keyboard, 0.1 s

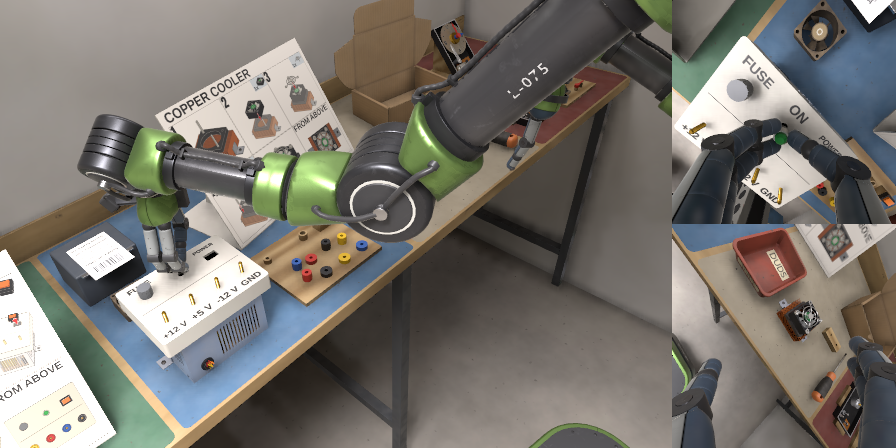R 282 531 923, -44 81 39, -21 -51 83, 126, tips 0 -75 146, 12 74 147, -12 74 147. L -288 559 624, 0 100 -8, 8 8 99, 5, tips 0 12 145, 12 -11 146, -12 -10 146. Base. Camera 703, -4 63 78, 100 7 0

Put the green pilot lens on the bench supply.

L> f1 x5
